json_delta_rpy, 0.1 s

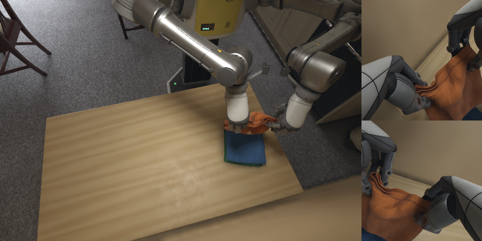R 679 -61 252, -13 20 -97, 97 -16 -17, 6, tips 18 44 132, 24 66 135, 6 68 135, -11 62 131. L 711 53 250, -22 -10 -97, -92 36 17, 5, tips 16 -34 135, 27 -55 136, 6 -57 137, -11 -51 132. Base. Camera 952 -320 871, -44 8 -89, 16 99 0

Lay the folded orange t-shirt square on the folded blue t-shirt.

{"right": {"position": {"x": 0.7, "y": -0.1, "z": -0.5}, "grip": 0.00}, "left": {"position": {"x": 0.7, "y": 0.1, "z": -0.1}, "grip": 0.00}}
